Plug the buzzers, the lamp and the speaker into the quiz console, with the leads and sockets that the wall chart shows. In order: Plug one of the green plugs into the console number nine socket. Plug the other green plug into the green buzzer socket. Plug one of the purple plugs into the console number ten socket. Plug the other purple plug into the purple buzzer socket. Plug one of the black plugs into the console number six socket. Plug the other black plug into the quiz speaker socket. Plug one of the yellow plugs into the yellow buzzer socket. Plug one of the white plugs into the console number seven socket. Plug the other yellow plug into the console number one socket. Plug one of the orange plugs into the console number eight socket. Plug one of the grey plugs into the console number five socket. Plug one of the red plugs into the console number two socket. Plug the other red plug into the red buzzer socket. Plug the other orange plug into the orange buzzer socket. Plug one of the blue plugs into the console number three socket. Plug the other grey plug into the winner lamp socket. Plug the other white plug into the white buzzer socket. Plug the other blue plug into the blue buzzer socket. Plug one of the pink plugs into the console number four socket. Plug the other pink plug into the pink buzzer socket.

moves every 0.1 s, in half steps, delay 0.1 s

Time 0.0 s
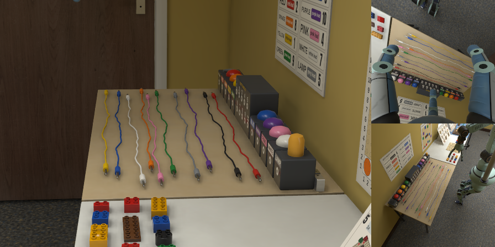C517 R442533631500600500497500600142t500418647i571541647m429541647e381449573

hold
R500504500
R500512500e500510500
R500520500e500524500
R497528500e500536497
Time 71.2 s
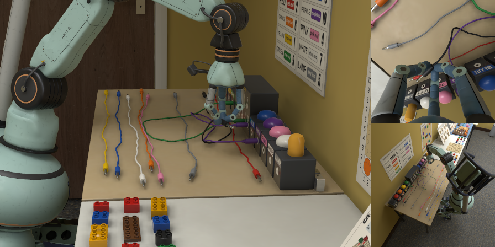C517 R530608623497600500578502562006t500486645i506507644m495507642e458528661

R491504597501462499500i472480473m524482478
R491508595501462499500t500529481i470480471m525481475
R491508595503462500500
R491508597503460500500
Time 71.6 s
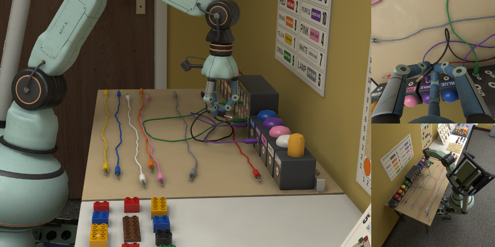C517 R528609644498600499558502582006t500486645i506507644m496507642e451523671

R491506595503462500500t500526484i473481475m522483479
R489506596500462500500t500525484i474481476m521483480
R492508596500462500500t500526484i473481475m522483479
R492508596503462500500t500521488i478484482m517486486
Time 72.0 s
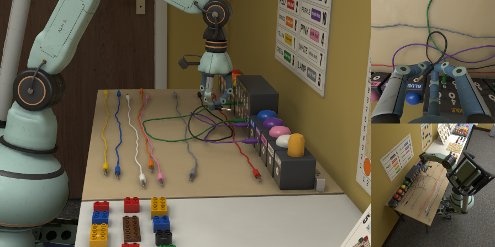C517 R526611665498600499531502595006t500486645i506507644m495507642e446520678

R491508595503462500500t500523486i475483479m519484483
R492510596501460499500t500523487i476483480m519485484
R495512596501460499500t500524486i475482478m519484482
R504522591503462500500t500522487i477483480m518485484
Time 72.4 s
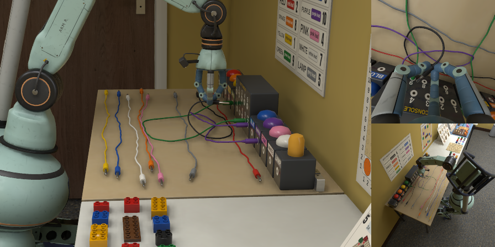C517 R524613685499600499503501600006t500486646i507507645m495507643e444519683

R512532585503462500500t500525485i474482477m521483481
R520536570501468499500t500528482i471480472m524482477
R523536556501474499500t500529481i470479470m525481475
R519530537
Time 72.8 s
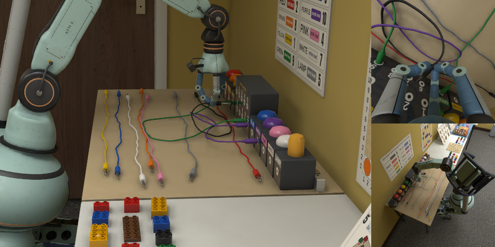C517 R527619702500600499476501597006t500486645i506507645m496507643e448522687

R514520520500496500500t500527483i472481474m523482478
R507510510t500521488i478484481m517485485
R503504503501500499500i478484482m516486486
hold
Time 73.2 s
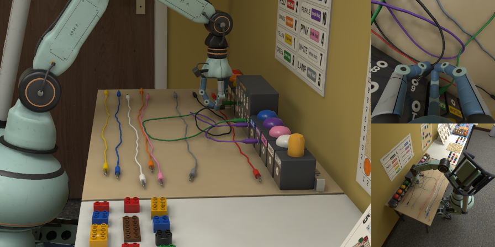C517 R529623707499600499473501596006t500486646i506507645m495507643e453525689

hold
hold
R507504499500498503500
R513506499501498504500
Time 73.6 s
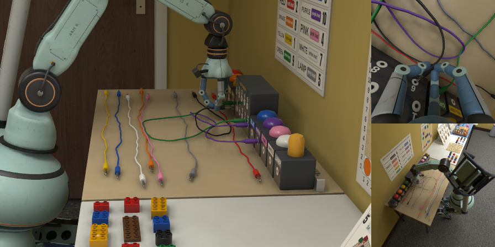C517 R529623707500600500472500596006t500486646i507507645m495507643e452525689

R516504499
R514500500
R510500502
hold
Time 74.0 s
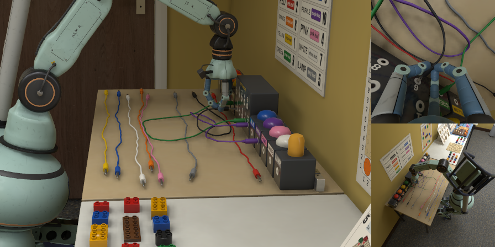C517 R532624707498600500472499596006t500486646i507507645m495507643e456527689

hold
hold
R508500500
R516500502
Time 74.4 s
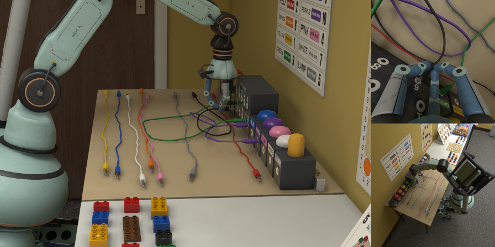C517 R533624707498600500472499596006t500486646i507507645m495507643e456528689

R518500502
R518500502500500494500t500522487i476483479m518485484
R518500502502498484500t500525485i473481476m521483481
R518500502502500476500t500528482i470480471m523481477
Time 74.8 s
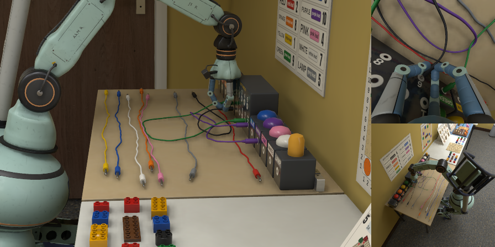C517 R536624707501600500471500596006t500486646i507507645m496508642e458529690

R518498502503500472500t500529481i469479469m524480476
R521498502502500470500m523480476
R521500502502500473500m524480475
R520500503503500477500
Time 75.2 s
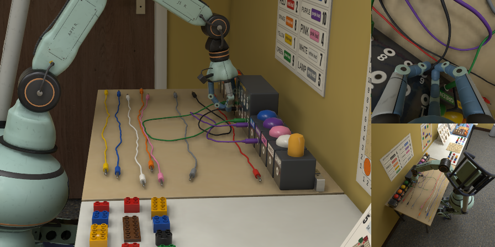C517 R538624707519598502472504596006t500486645i508507645m497508642e452525689

R511498500502500487500
R501498499
R500498500500500497500
hold
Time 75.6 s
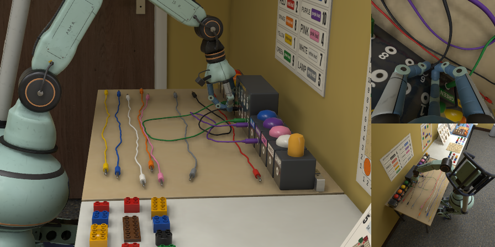C517 R539624707526597503472505596006t500486646i507507645m497508643e448523688

hold
R500500500502500496500t500526483i472481474m522483478
R499500501500500494500t500513493i487489489m508491492
R496498501500500492500t500497500i506500500m491502502
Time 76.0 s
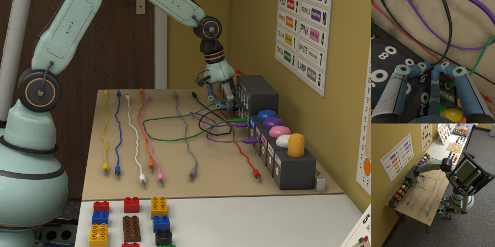C517 R539624707528596503472505596006t500486646i507507645m497508643e448522688

R494500503500500492500t500491501i513505502m484506504
R494500503502500490500t500491501m485505504
R493498504502500490500t500492501i513505503m489503503
R489486503t500497500i506502501
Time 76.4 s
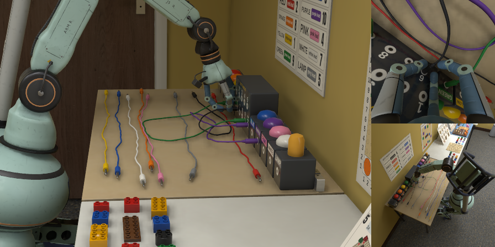C517 R538624708534594504473506596027t500477647i517511646m483512646e445521688

R483474505499496499500i502500501
R479468512494486503500t500501500
R477470525490478504500t500501500i499500500
R476478542489470505500
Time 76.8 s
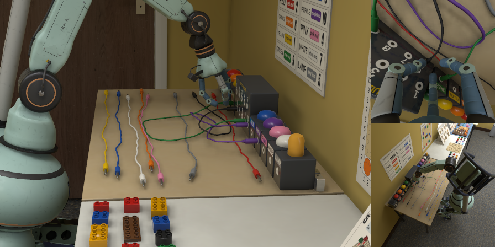C517 R534618710534594503466509594031t500476647i521512647m480511647e440518687

R476486553489466508500
R480494558489466508500
R483502560489464508500
R484506562489462508500
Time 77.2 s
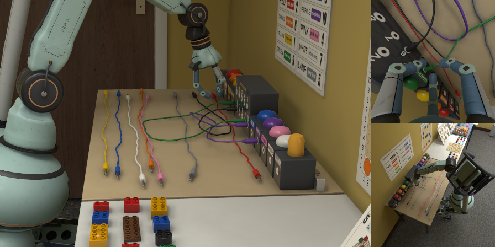C517 R529616721529596503444515581031t500476647i520512647m480511647e439518688

R484506562489464508500
R485506559490466507500
R484506562491464508500
R484506562491462508500
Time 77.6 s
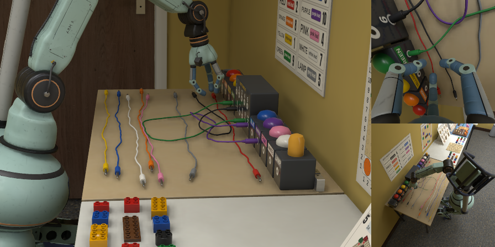C517 R525617734523597501423517561031t500476647i520512647m480511647e442521693

R485506559493464507500
R485506559494464508500
R486506561494464508500
R486508561494464508500
